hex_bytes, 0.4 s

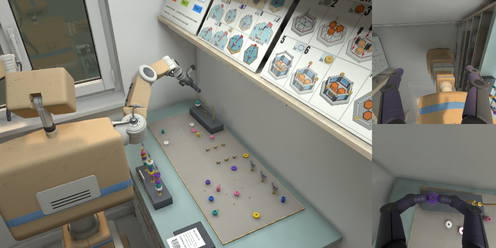R 25 819 1567, 55 77 32, 51 0 -86, 19, tips 0 -21 130, 0 14 131. L -732 681 1149, 0 100 0, 91 0 42, 126, tips 0 75 146, 0 -74 147. Base. Camera 1001, -3 56 83, 100 5 0

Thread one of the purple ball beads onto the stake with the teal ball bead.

733803937800800800E108008008008008008008027F6801800800800000800800800800800800800800800
